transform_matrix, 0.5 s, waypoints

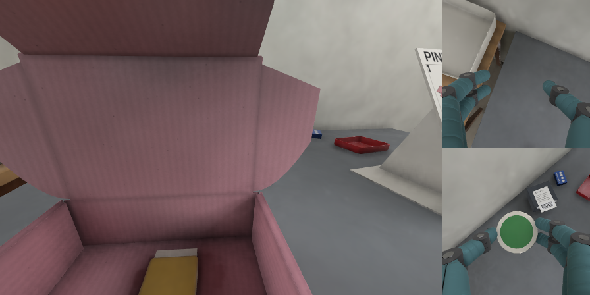R 686 -204 373, 41 -38 -83, -76 -65 -7, 49, tips 0 -33 145, 12 33 147, -12 33 147. L 671 246 350, 52 -7 -85, 9 -99 14, 72, tips 0 45 145, 12 -43 147, -12 -44 147. Base. Camera 189 -25 202, 90 -26 -36, -28 -96 0
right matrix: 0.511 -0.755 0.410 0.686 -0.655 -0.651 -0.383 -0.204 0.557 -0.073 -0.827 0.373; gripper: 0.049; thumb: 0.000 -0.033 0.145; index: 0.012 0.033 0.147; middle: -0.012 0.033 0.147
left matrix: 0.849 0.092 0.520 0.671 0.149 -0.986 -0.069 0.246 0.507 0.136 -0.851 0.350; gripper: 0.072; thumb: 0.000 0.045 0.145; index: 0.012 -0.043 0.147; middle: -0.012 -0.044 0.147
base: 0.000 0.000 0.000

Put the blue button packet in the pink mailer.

right matrix: 0.511 -0.755 0.410 0.687 -0.656 -0.651 -0.382 -0.204 0.556 -0.074 -0.828 0.373; gripper: 0.035; thumb: 0.000 -0.022 0.143; index: 0.012 0.024 0.146; middle: -0.012 0.024 0.145
left matrix: 0.849 0.092 0.520 0.671 0.148 -0.987 -0.068 0.245 0.507 0.135 -0.852 0.350; thumb: 0.000 0.046 0.146; index: 0.012 -0.044 0.147
base: 0.005 -0.053 -0.137
